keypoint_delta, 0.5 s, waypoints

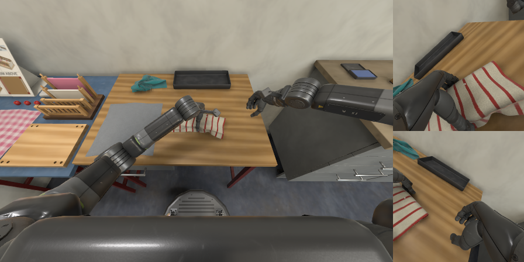R 253 460 407, -21 98 -2, -9 0 100, 33, tips 15 23 124, 21 71 126, 4 71 126, -13 71 121, -28 72 109. L 19 540 418, 7 100 0, -22 2 -98, 96, tips 16 19 119, 21 -102 125, 4 -81 126, -13 -79 122, -29 -107 101. Base. Head 0 54. Camera 1357, 0 84 54, 100 0 0

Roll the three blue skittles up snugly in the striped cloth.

R500500500499500504500500495t500500500i500500500m500500500r500500500l500500500 L500500500501500506498500494t499498501i500498500m501509500r500510499l500500500 B500500500
